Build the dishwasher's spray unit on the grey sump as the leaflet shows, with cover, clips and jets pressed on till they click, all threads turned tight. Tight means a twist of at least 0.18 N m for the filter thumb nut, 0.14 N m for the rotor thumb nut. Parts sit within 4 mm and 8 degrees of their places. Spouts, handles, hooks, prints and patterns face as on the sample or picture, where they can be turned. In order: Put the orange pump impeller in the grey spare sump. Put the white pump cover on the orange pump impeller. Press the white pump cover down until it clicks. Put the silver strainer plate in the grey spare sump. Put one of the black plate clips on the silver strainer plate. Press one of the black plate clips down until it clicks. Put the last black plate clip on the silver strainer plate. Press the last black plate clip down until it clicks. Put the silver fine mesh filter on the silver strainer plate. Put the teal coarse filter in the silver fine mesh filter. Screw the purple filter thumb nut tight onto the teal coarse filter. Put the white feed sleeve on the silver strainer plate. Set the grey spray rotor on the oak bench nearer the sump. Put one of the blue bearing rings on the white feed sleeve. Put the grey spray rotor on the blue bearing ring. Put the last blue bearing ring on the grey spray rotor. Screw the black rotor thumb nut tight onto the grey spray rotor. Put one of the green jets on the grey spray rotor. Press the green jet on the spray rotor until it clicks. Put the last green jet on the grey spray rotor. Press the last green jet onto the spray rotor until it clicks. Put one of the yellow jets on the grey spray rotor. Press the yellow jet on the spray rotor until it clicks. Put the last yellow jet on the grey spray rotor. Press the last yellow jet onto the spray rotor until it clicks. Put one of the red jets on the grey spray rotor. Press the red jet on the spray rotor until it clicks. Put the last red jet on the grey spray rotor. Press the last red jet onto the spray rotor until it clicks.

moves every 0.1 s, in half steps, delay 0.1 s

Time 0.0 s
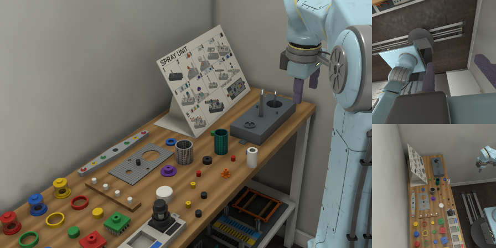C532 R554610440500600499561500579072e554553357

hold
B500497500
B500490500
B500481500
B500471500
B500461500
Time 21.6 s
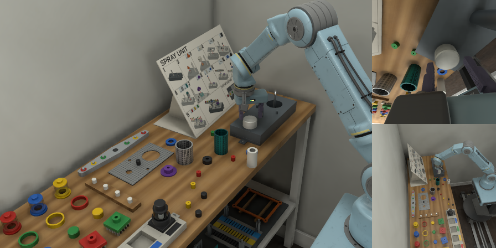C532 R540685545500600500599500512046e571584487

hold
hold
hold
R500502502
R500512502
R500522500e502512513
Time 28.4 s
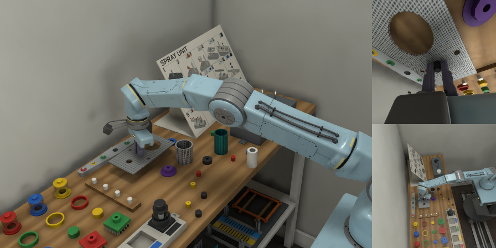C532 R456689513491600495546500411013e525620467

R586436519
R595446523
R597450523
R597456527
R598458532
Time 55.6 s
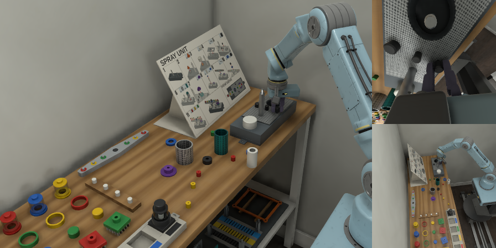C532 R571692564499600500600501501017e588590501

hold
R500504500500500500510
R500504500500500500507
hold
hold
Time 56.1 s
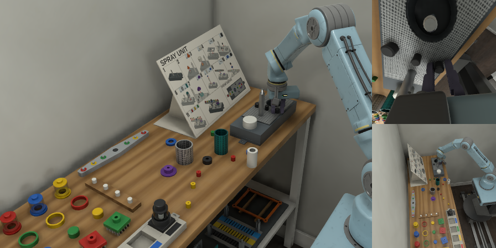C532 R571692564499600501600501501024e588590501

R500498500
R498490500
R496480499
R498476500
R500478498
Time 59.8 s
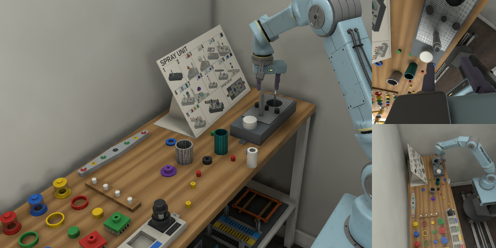C532 R550665553500600501600500501062e580577484

R411526452
R411524452500498500500
R411522452
R409524449
R409524449
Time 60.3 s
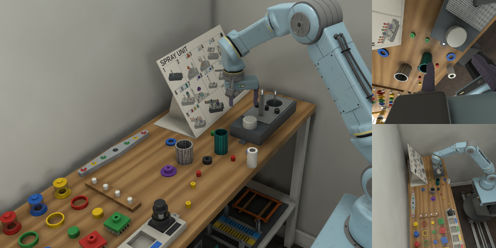C532 R526671539500600500600500502068e567581480

R411524452
R413524452
R409524451
R409522449
R411522452
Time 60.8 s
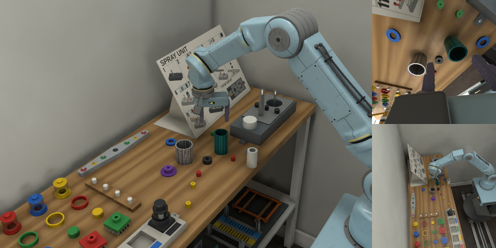C532 R501678525500600500600500502068e553588475

R415524452
R424522458
R452522473
R478520488
R492514497
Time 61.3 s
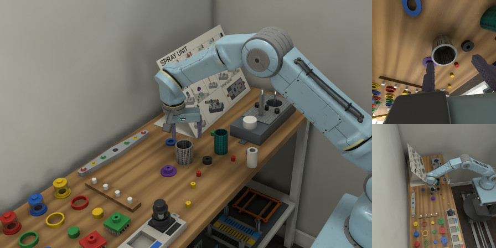C532 R483684515501600500600499502068e542596472

hold
R500502500
hold
hold
R500512500
R498522502
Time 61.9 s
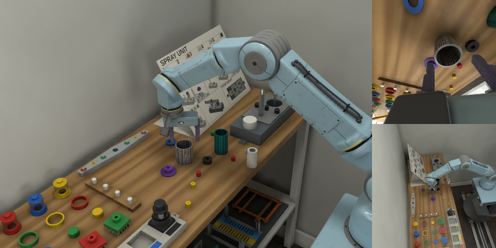C532 R483686515500600500600500502068e542597472

R498526502
R500522500
R500520500
R500518500
R500510500
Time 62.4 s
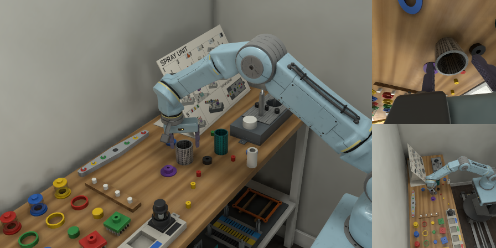C532 R482692515500600500600500502068e540599473

hold
R500500500500500500487
hold
hold
hold
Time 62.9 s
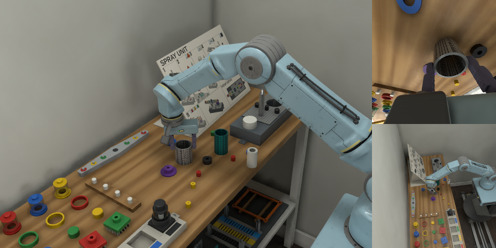C532 R482693515500600500600500501056e540600473

R500500502500500500497
hold
R500500500
hold
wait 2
R500478500
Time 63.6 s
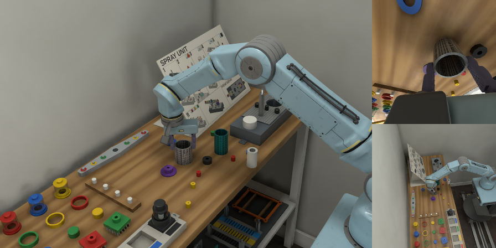C532 R482693515500600500600500501056e540600473

R502450500
R508422503
R516408511
R537416529500496500500
R557434545500492500500
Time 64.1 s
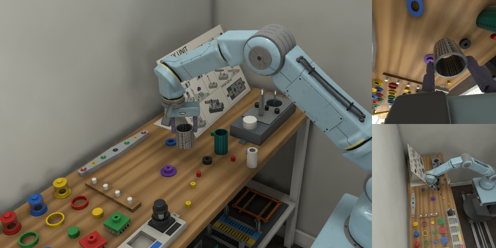C532 R486673518500600500600500503056e547590471

R572452553500492500500
R577464556500492500500
R581466561500492500500e556476528
R581468561500492500500
R579468559500492500500
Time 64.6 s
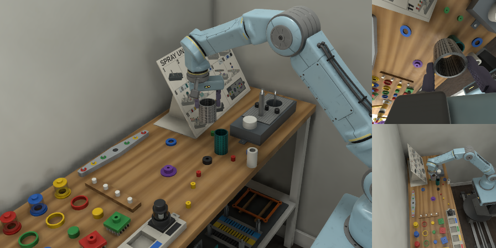C532 R507662534499600500599501511056e561583477

R581466561500492498500
R581468561500492498500
R581472561500492500500
R583474561500492500500
R583476561500490500500
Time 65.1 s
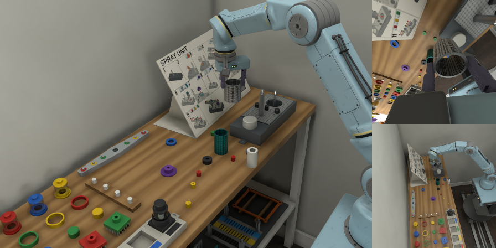C532 R529654550500600500598500518056e573580484

R581480561500492500500
R583484561500492500500
R584492564500494500500
R584500564500494498500
R582512563500492498500
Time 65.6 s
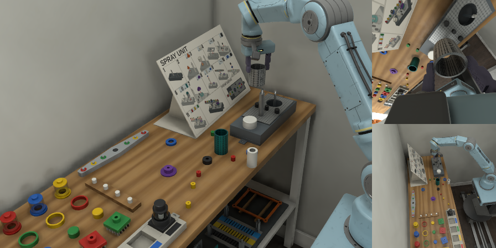C532 R554651569500600500596500526056e583583492

R580524563500492500500
R568544553500494500500
R552562540500496500500
R529570521
R511568508
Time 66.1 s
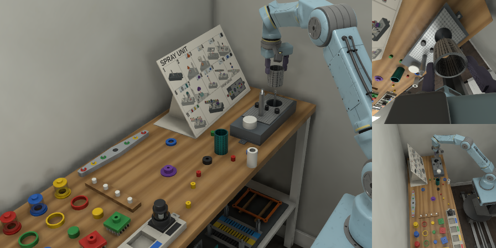C532 R568664580499600500595501530056e590592503

R498562502
R500558500
R500544500
R500530500
R500518500
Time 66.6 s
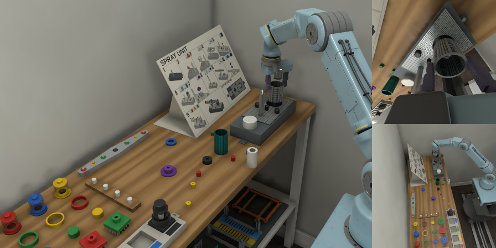C532 R568677580499600500595501530056e589596506

R500510500
R500504500
hold
hold
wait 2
R500506500
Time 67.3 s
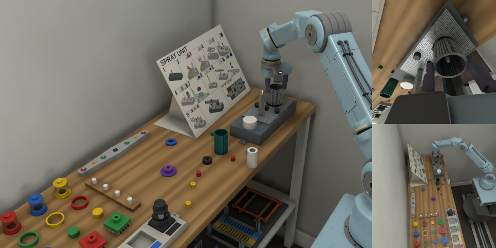C532 R568679580499600500595501530056e589596506

R500512500
R500520500
R500526500
R500538498500498500500
R500546498500500502508
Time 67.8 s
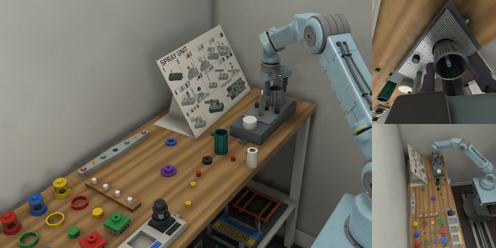C532 R568685580500600501595499531056e588598507

R500538498
R500528498
R500514498498500502507
hold
hold
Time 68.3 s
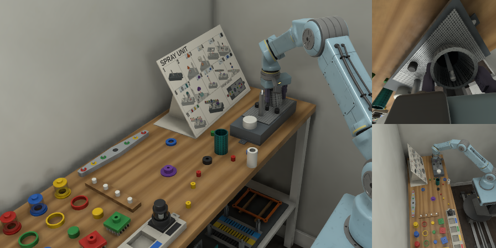C532 R568689580499600501595500531055e588600509

hold
hold
R498504500500500500510
R498504500500500500508
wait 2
R500488500
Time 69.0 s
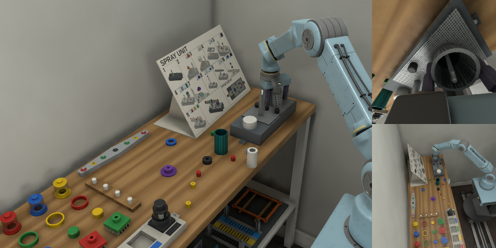C532 R568690580499600501595500531064e588601509

R496468499
R494448497
R493438495
R487432483500502500500
R471426468500504500500e496456465
